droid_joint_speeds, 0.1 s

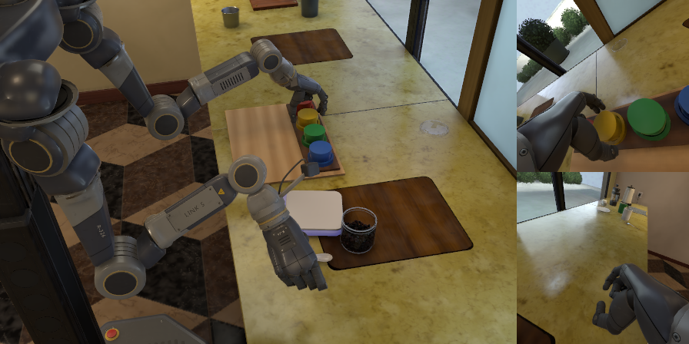R joints 16 15 -22 104 -31 -94 90, 501 -298 99, 41 5 -91, 9 -100 -1, 12, tips 17 28 106, 18 66 108, 6 43 75, -10 40 66, -21 39 59. L joints 5 32 8 75 -8 -69 5, 612 308 54, 1 1 -100, -95 -31 -1, 72, tips 15 -3 124, 24 -91 125, 6 -90 125, -10 -41 63, -22 -40 58. Torso joints 703. Base. Camera 332 -929 887, 8 77 -63, 99 -14 -5

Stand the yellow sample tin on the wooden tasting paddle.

[0.00, 0.00, 0.00, 0.00, 0.00, 0.00, 0.00, 0.88, 0.000, 0.000, 0.000, 0.000, 0.000, 0.000, 0.000, 0.000, 0.000, 0.000, 0.000, 0.000, 0.000, 0.000, 0.000, 0.01, 0.08, 0.00, 0.19, 0.01, -0.27, -0.05, 0.24, 0.000, 0.000, 0.000, 0.000, 0.000, 0.000, 0.000, 0.000, 0.000, 0.000, 0.000, 0.000, 0.007, -0.004, 0.009, 0.000, 0.000, 0.000, 0.00]
